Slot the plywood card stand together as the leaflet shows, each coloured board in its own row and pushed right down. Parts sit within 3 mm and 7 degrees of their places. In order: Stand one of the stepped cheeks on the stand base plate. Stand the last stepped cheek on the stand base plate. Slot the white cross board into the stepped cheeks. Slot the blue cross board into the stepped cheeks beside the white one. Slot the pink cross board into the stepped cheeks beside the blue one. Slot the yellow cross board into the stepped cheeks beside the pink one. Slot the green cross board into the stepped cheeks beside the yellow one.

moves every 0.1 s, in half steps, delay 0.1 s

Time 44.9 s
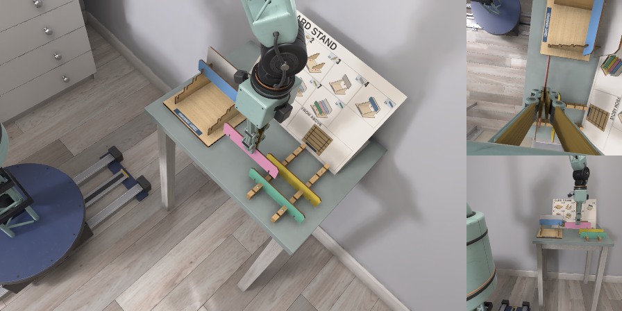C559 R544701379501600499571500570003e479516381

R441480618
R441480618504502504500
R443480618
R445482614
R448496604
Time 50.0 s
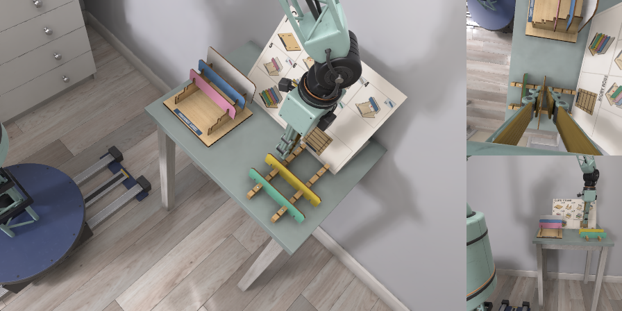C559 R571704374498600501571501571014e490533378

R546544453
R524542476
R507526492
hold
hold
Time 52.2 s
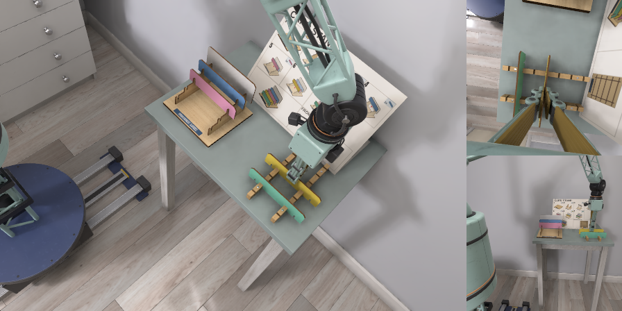C559 R579720365500600500571500571003e498550371

R496448504
R489440509
R464438529
R438444553
R418460572
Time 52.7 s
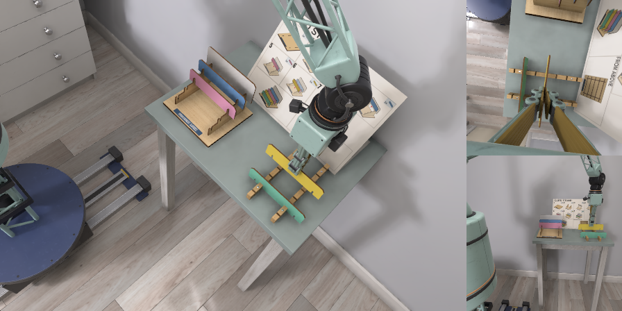C559 R577710366501600500571499571003e493539373

R407474581
R403484585
R401484586
R403486585
R403486585
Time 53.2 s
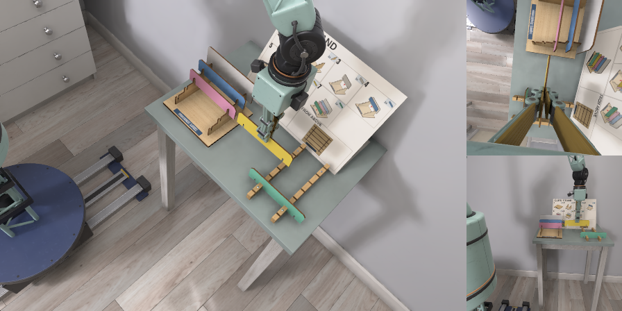C559 R553701388502600500571499571003e482520387

R403486585
R401486584502502506500
R403488585
R403492583
R416510572
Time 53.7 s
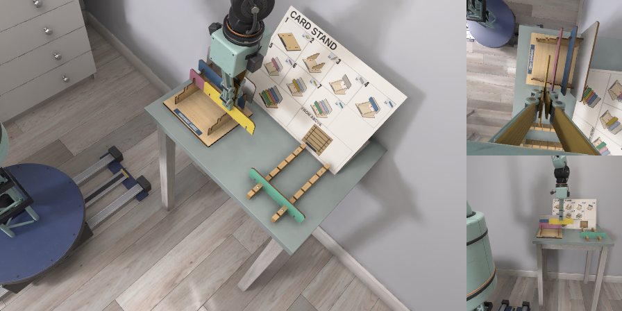C559 R527697410501600499571499570003e471508402

R433528557
R461540535
R483536517
R496522504
hold
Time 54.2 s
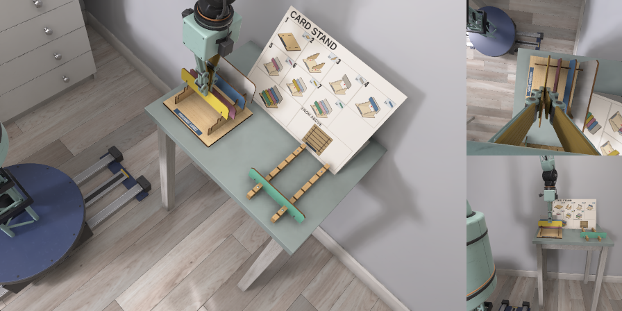C559 R513703422500600499571501570003e470509412

R500500500
hold
hold
hold
hold
R500510500
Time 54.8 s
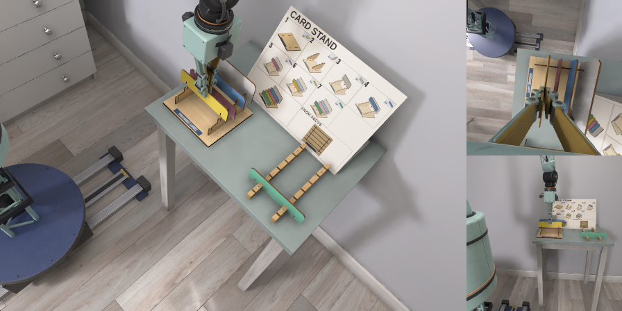C559 R513704422499600500571500570003e471510412

R500520500
R502530500
R500530500
R500526500
R500522500
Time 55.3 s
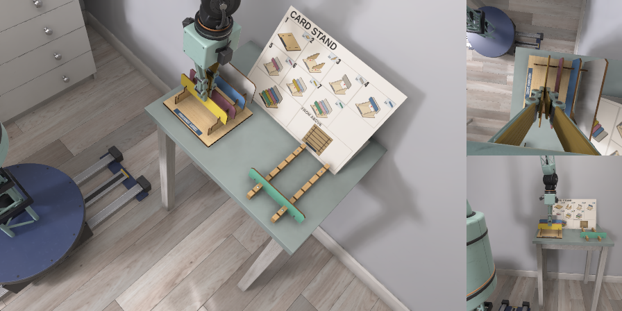C559 R513709422499600500571501570003e474514413

R500518500
R500516500
R500508500
hold
R500500500
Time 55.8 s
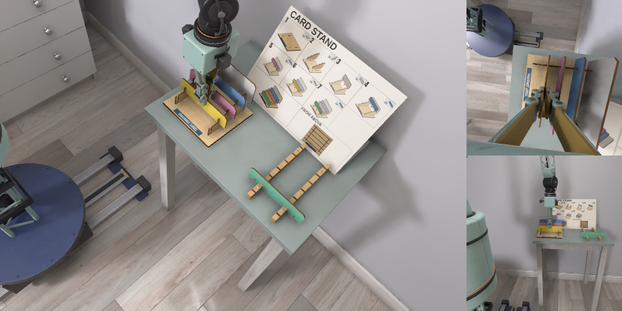C559 R513713422499600500571500570003e476517413

hold
hold
R500500500500500500510
R500500500500500500508
hold
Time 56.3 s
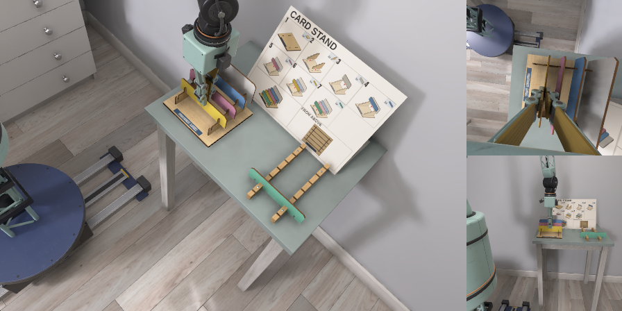C559 R513714422499600500571500570004e476517413

hold
R500492500
R500478500
R502462494
R509452487
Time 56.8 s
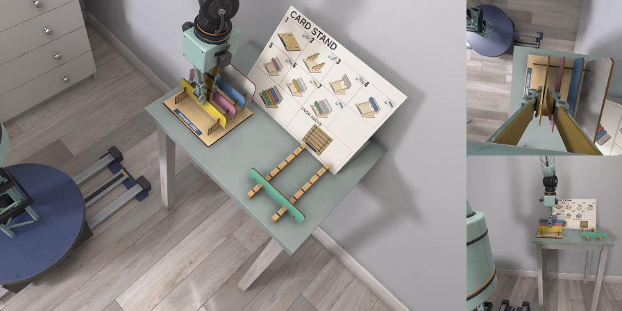C559 R513711422499600500571500570014e475515413

R527454468
R545468441
R563486419
R572498405
R576502402
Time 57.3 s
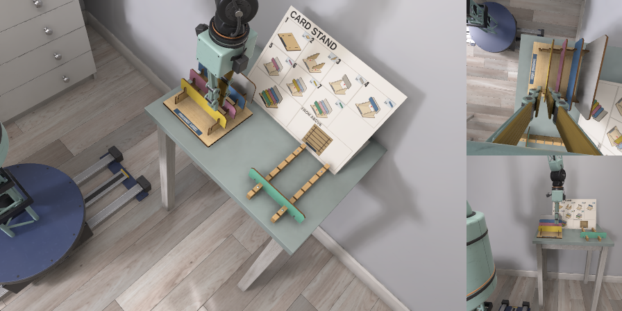C559 R521702411499600501571500570014e473510403

R576506400
R574506400
R574506402498500496500
R576506402
R576506402
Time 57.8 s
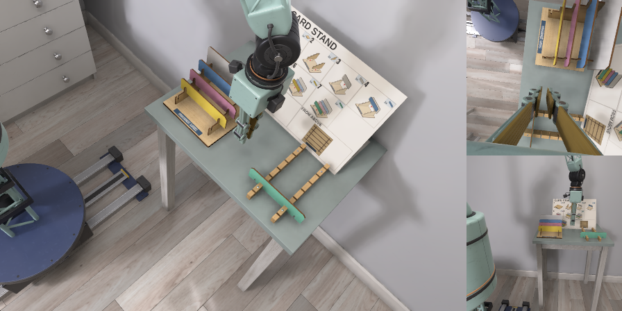C559 R541703386498600502571500570014e480518384

R576506402
R576508402
R569516409496498496500
R560528421
R545536443496500496500
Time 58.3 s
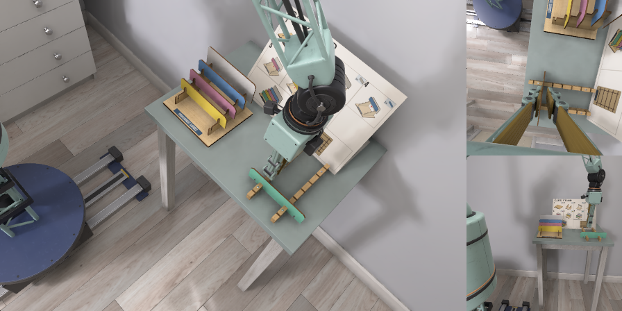C559 R561706358498600502571500571014e487529368

R524538470
R509528491
R502514498
hold
hold
